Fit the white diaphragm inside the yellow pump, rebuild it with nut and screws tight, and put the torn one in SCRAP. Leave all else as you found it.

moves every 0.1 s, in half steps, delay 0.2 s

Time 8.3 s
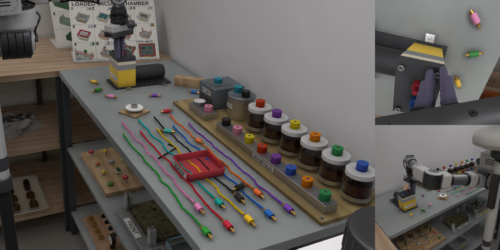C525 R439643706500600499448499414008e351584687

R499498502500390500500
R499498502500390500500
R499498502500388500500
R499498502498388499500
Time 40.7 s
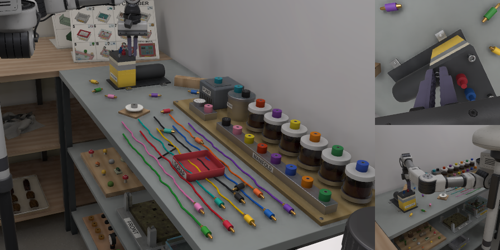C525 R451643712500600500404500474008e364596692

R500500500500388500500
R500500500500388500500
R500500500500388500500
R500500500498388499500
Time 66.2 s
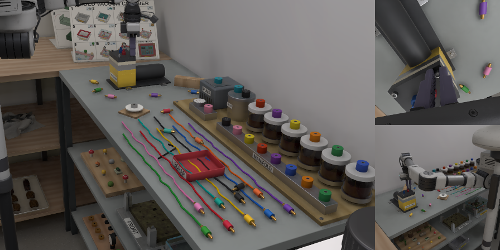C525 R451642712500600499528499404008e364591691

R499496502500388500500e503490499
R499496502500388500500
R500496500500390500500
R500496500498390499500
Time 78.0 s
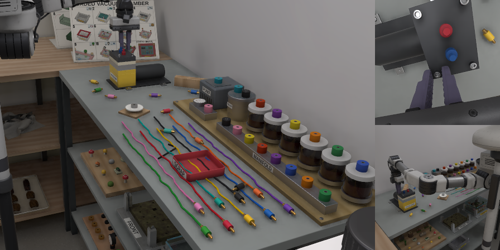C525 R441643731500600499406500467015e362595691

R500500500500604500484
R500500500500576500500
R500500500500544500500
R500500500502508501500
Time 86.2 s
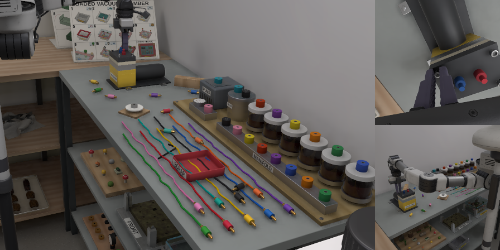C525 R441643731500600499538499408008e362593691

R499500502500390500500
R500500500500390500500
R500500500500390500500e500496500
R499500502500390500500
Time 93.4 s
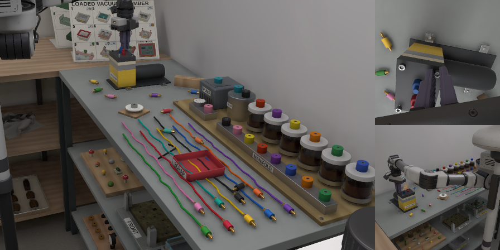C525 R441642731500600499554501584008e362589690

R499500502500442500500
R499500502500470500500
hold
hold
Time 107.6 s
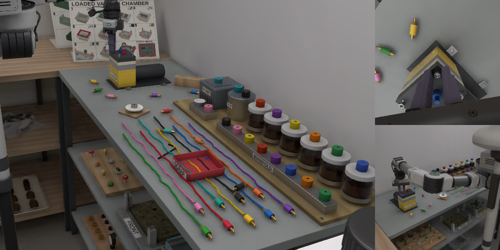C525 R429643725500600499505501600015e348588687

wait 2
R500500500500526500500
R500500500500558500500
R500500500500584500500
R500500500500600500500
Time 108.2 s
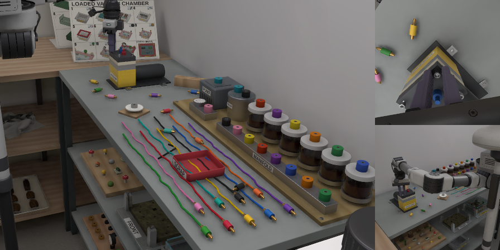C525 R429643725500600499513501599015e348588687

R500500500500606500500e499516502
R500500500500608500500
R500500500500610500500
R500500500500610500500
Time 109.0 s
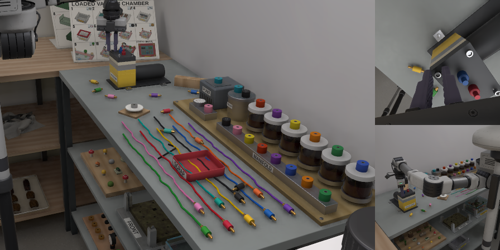C525 R429643725500600499600500492015e348592687

R500502500500608500500
R500500500500610500500
R500500500500610500500
R500500500500610500500
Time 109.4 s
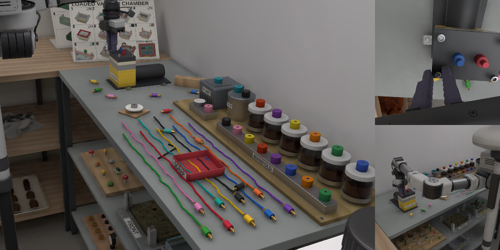C525 R429643725500600499562500422015e348595688

R501500498500610500500
R500500500500608500500
R500500500500608500500
R500500500500610500500e505510503
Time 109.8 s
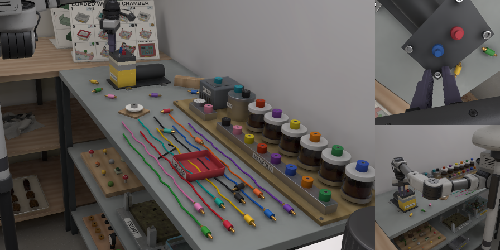C525 R429643724500600500484500401015e348596688

R500500500500610500500
R500500500500610500500
R500500500500608500500
R500500500500608500500
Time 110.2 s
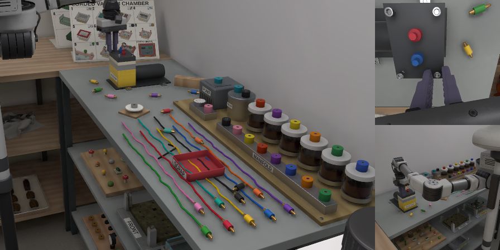C525 R429643724500600499417500444015e349598688

R500500500500610500500
R500500500500604500484
R500500500500578500500
R500500500502544501500
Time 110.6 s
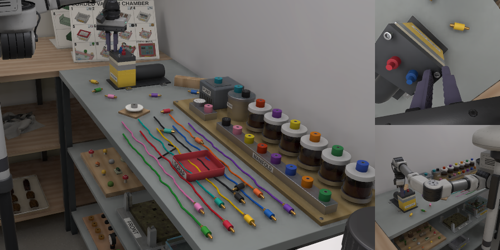C525 R429643725500600499403501522015e349598688

R500500500502508501500e502506501
R500500500500476500500
R500500500500436500500
R500500500500404500500
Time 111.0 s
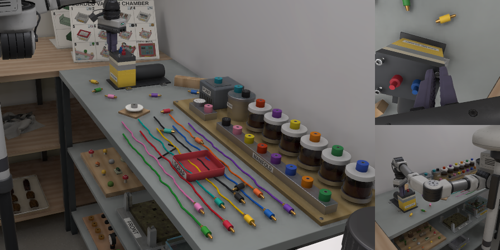C525 R429643724500600499417501555008e349599688

R500500500500392500500
R500500500500390500500
R500500500500390500500
R500500500500390500500
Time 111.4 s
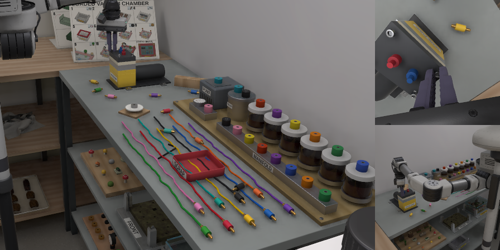C525 R429643724500600500400500497008e349598688

R500500500500388500500
R499500502500388500500e502502501
R500500500500390500500
R500500500500390500500
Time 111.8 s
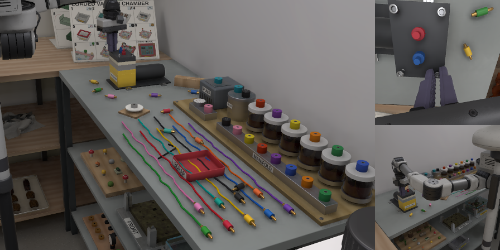C525 R429643724500600500435500424008e349596688

R500500500500388500500
R500500500500388500500
R500500500500390500500
R499500502500390500500
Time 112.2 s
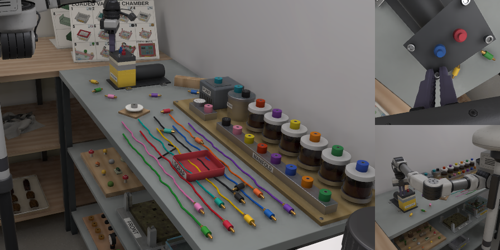C525 R429643724500600500513500401008e349596688

R499500502500390500500
R500500500501388498500
R500500500501388498500
R500500500500390500500
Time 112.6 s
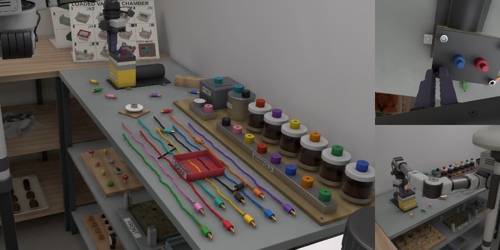C525 R429643724500600499582500442008e349594688

R499500502500390500500
R499500502500388500500e498498499
R499500502500388500500
R500500500500390500500
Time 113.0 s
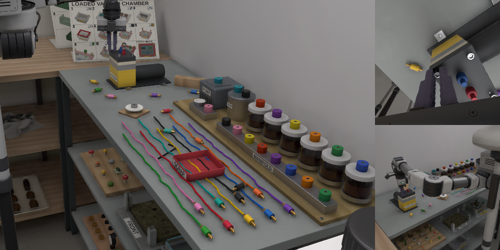C525 R429643724500600499595500532008e348592687

R500500500500390500500
R499500502500394500510
R499500502500416500507
R499500502500442500500
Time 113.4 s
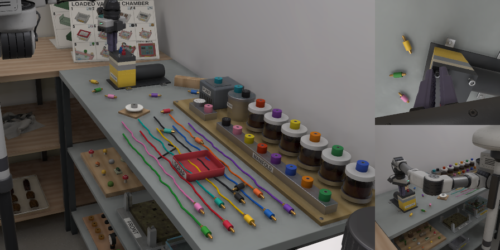C525 R429643724500600499550501587008e348590687

R499500502500470500500
R499500502500490500500
hold
hold
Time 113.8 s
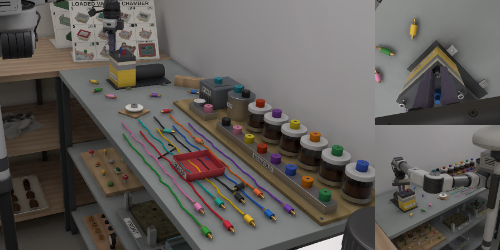C525 R429643725500600499506501600015e348588687

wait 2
R501500498500528500500
R501500498500558500500
R500500500500582500500
R500500500500600500500
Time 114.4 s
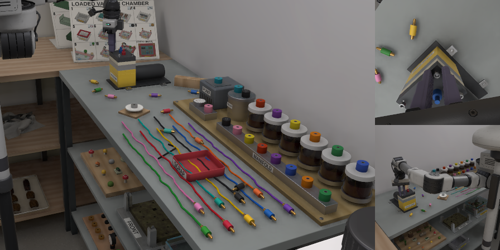C525 R429643725500600499513501599015e348588687

R500500500500608500500
R500500500500608500500
R500500500500608500500e499518502
R500500500500610500500
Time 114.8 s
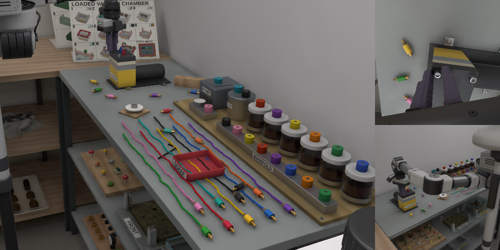C525 R429643725500600499574501567015e348590687

R500502500500610500500
R500500500500608500500
R500500500500608500500
R500500500500610500500
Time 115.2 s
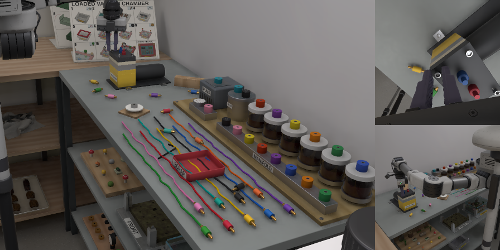C525 R429643725500600499600500492015e348593688

R500500500500610500500
R500500500500608500500
R500500500500608500500e499516502
R500500500500610500500
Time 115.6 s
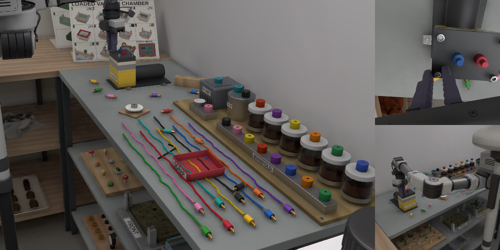C525 R429643725500600499562500422015e348594688

R500502500500610500500
R500502500500608500500
R500500500500608500500
R500498500500608500500
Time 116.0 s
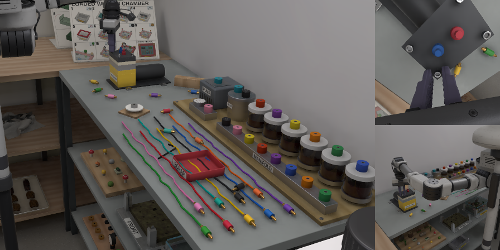C525 R429643725500600500485500401015e348597688

R500498500500610500500e502512501
R500500500500610500500
R502502501500608500500
R500500500500608500500
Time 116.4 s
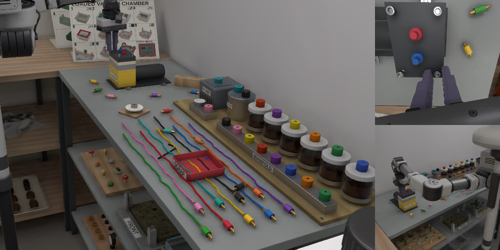C525 R429642725500600500418500443015e348598688

R500500500500610500500
R500500500500604500485
R500500500500576500500
R501500498502544501500
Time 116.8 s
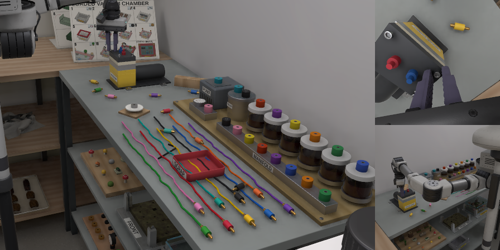C525 R429643725501600499402501521015e349599688

R500500500502508501500
R500500500500476500500
R500500500500436500500
R500500500500406500500
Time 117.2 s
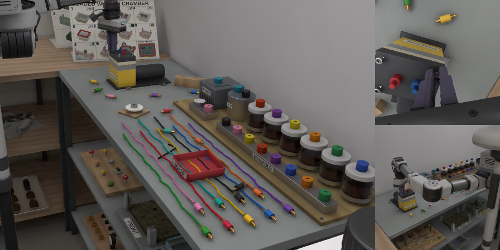C525 R429643725500600500416501554008e349599688

R500500500500392500500e500504500
R500500500500390500500
R500500500498390499500
R500500500498390499500
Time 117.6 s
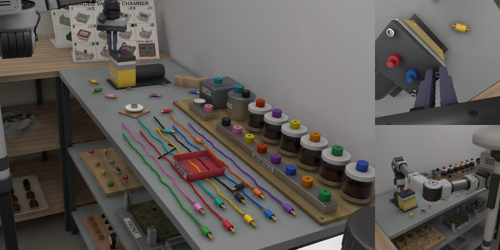C525 R429643725500600500400500495008e349598688

R500500500500390500500
R500500500500390500500
R500500500500388500500
R500500500500388500500
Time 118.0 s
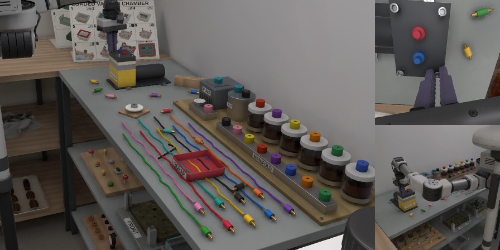C525 R429643725500600500436500423008e349597688

R500500500500390500500
R500500500500390500500
R500500500500390500500
R500500500500390500500
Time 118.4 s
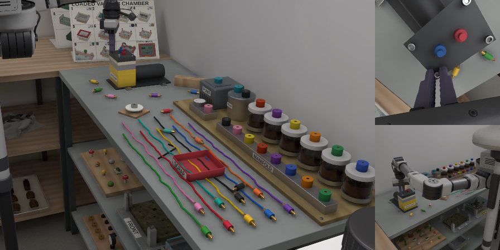C525 R429643724500600499514499401008e349596688

R499500502500390500500
R499500502500388500500
R499500502500388500500e498500499
R499500502500390500500
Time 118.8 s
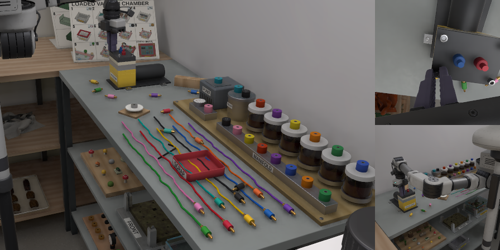C525 R429643724500600499582500443008e349594688

R499500502500390500500
R499500502500390500500
R499500502500390500500
R499500502500388500500
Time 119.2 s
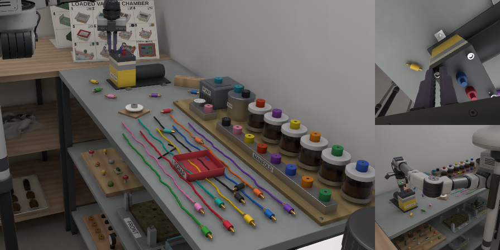C525 R429643724500600499598500522008e349593688

R499500502500388500500
R499500502500394500510
R499500502500416500508
R499500502500442500500
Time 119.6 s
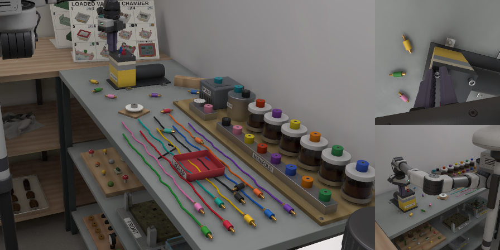C525 R429643724500600499549501587008e348590687

R500500500500470500500
hold
hold
hold
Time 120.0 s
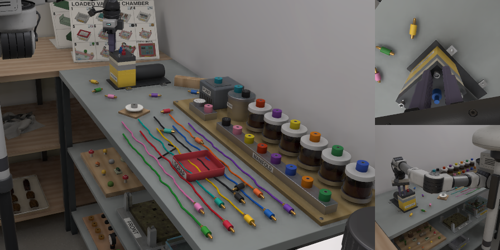C525 R429643725500600499505501600016e348588687

hold
hold
R500500500500528500500
R500500500500558500500
R500500500500582500500e499516502
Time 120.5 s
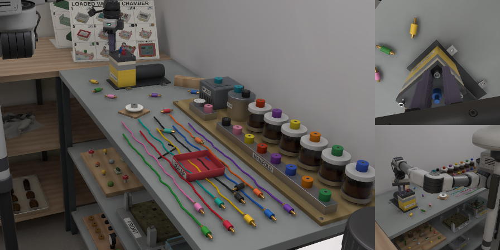C525 R429643724500600499508501600016e348588687

R500500500500600500500
R500500500500608500500
R500498500500610500500
R500500500500610500500
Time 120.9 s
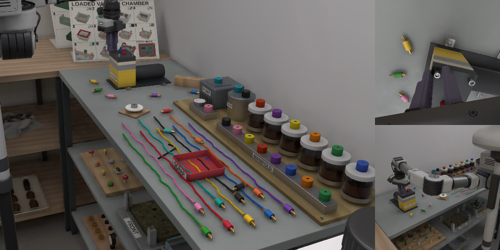C525 R429643725500600499567501574016e348590687

R500502500500610500500
R500502500501610498500
R500500500501610498500
R500498500500608500500e499516502
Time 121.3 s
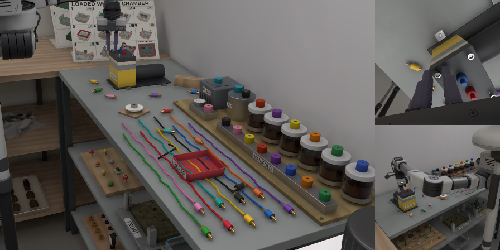C525 R429643725500600499600500501016e349592688

R500500500500608500500
R500502500500610500500
R500500500500610500500
R500500500500610500500
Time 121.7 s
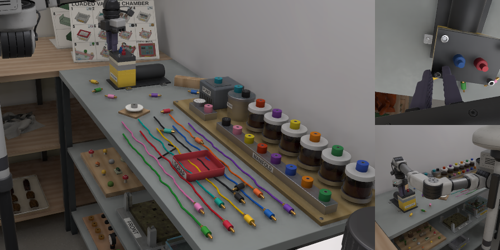C525 R429643725500600499569499428016e348595688

R500500500500610500500
R500500500500610500500
R500500500500610500500
R500500500500610500500e502510501
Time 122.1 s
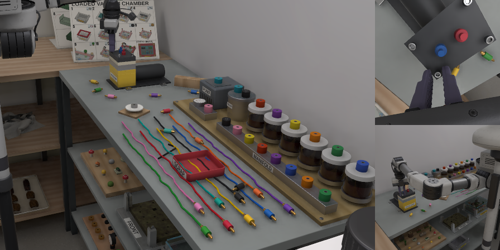C525 R429642725500600499494499400016e349596688

R500500500500610500500
R500500500500610500500
R500500500500610500500
R500500500500610500500
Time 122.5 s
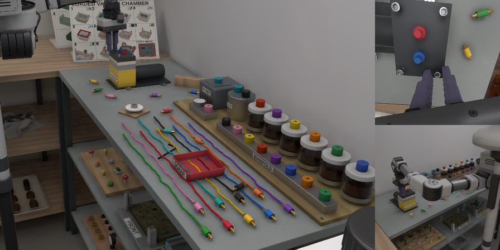C525 R429642725500600499416499445016e349597688

R500500500500608500500
R500500500500608500500e504508502
R500500500500604500484
R500500500500578500500
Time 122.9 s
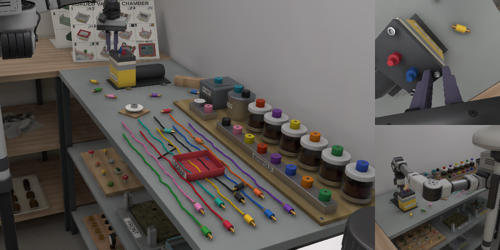C525 R429642725500600499401500513016e349598688

R500500500500544500500
R500500500500508500500
R500500500500476500500
R500500500500436500500
